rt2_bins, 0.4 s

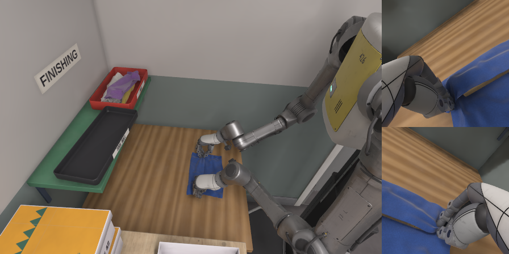R 521 -99 19, 9 8 -99, 99 5 9, 0, tips 18 45 133, 25 59 135, 6 57 134, -12 55 132. L 467 108 20, 10 -4 -99, -97 -23 -9, 0, tips 18 -45 135, 20 -55 136, 6 -49 135, -12 -52 132. Base. Camera 363 647 885, 22 -71 -66, -94 -33 4

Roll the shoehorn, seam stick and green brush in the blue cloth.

0 130 129 132 128 128 128 255 128 129 128 128 127 128 128 127 128 128 127 127 130 128 131 128 128 128 254 128 128 128 128 128 128 128 128 128 128 128 128 128 128 128
